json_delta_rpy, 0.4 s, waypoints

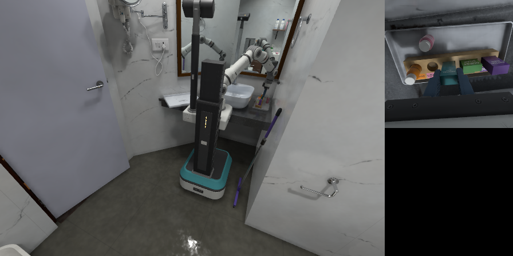R 560 -368 828, -8 8 -99, -99 6 9, 29. Base. Camera -1141 -257 1434, 77 30 -56, 38 -93 3

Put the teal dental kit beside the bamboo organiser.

{"arm": {"position": {"x": -2.3, "y": 5.6, "z": -6.0}, "rotation": {"roll": -4.4, "pitch": -2.3, "yaw": 0.1}, "grip": 0.22}}
